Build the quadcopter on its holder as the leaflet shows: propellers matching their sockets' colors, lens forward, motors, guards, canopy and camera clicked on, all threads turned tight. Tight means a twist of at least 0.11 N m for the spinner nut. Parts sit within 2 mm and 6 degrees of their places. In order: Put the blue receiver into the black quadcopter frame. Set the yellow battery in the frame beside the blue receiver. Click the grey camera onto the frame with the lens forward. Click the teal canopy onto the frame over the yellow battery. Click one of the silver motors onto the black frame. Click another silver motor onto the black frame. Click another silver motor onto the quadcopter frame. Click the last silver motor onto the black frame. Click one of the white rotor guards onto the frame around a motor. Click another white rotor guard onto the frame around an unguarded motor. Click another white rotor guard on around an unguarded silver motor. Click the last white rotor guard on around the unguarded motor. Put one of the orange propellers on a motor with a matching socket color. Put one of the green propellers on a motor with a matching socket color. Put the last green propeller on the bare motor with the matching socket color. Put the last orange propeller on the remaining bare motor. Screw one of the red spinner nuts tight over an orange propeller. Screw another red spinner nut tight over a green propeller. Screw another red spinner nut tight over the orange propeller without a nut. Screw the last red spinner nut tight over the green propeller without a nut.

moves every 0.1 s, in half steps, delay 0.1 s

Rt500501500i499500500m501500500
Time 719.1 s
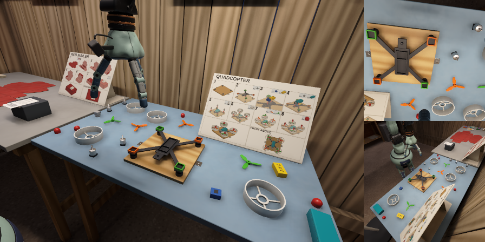C526 R466537361499600500433500574142t500418647i571541647m429541647e418438298

R503502500t500512500i490494500m510494500
R507504498
R512508494t500510499i491495499m509495499
R518510494500498500500t500507499i491495499m509495499
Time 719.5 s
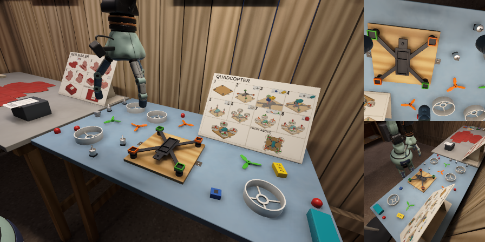C526 R467537360499600500433500574125t500429647i561535647m439535647e418438298

R522514492500496500500t500506500i490495500m510495500
R527516488500494500500t500505500i490494500m510494500
R531520486500492500500t500506500i489494500m511494500
R537522486498490499500t500507500i490494500m510494500
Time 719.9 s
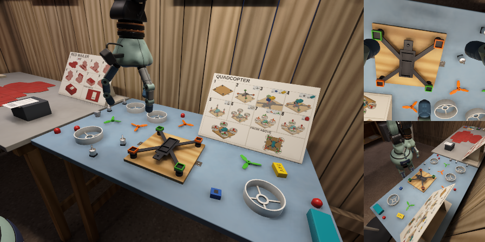C526 R472541358499600500430499572103t500437647i550529647m450529647e420439300

R540524485498490499500t500508500i490494500m510494500
R542528482501490498500t500509500i490494500m510494500
R543528481501488498500t500509500i490494500m510494500
R546528480498488499500t500509500i490494500m510494500
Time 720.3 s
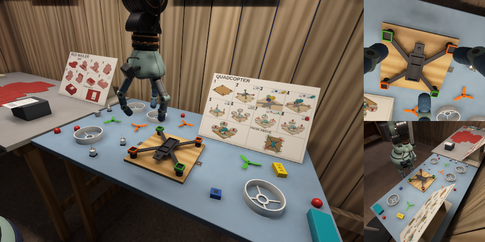C526 R481546354499600500425499566077t500447646i538522647m462522647e424440303

R546528483498488499500t500511500i490494500m510494500
R545528482500488500500t500512500i491495500m509495500
R545528482501488498500t500512500i496497500m504497500
R545528482500488497500t500512500i497498500m503498500
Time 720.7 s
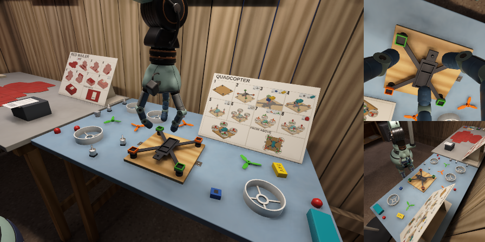C526 R491553350499600500419499559051t500461647i526515647m474515647e431443307

R545528482498488499500t500503499i494497498m506497498
R545528482500488500500t500513496i480489492m520489492
R546528480501490498500t500505499i495497498m505497498
R546528480500490497500t500515495i486492493m514492493
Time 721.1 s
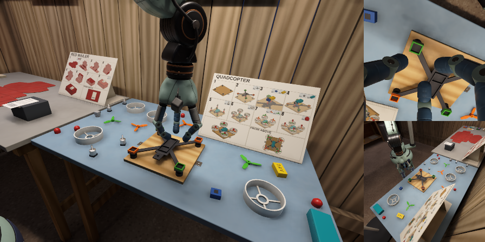C526 R501559346499600500414499551025t500473644i515509643m485509643e438446310

R545530482498488499500t500497502i511506504m489506504
R544530484500488500500
R543530481501488498500i512507505m488507505
R545530482500488497500
